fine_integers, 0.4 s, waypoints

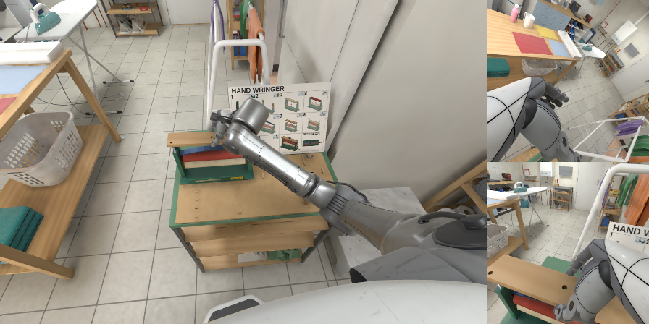R 670 -77 218, 11 49 -87, 98 -20 1, 33, tips 13 16 134, 16 82 135, 7 48 68, -11 46 60. L 591 239 644, 61 -69 -39, -58 -72 37, 104, tips 9 10 133, 25 -112 135, 6 -113 135, -11 -113 131. Base. Head -17 52. Camera 128 -21 755, 59 -18 -79, -29 -96 0
67006,-7727,21808,-21302,-17507,-5818,3294,1291,1601,13398,1616,8194,13537,652,4837,6810,-1084,4609,5991,59070,23896,64363,21351,-4712,11671,10370,877,987,13310,2492,-11247,13484,648,-11253,13532,-1139,-11327,13128,0,0,0,-2991,9021

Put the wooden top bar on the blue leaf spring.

66976,-7675,21552,-21391,-17590,-5646,1777,1290,4398,12799,1930,5494,12839,653,4845,6812,-1081,4588,6034,59066,23895,64362,21349,-4721,11681,10370,877,987,13310,2493,-11248,13484,648,-11251,13532,-1139,-11327,13128,0,-2,-1,-2987,9015
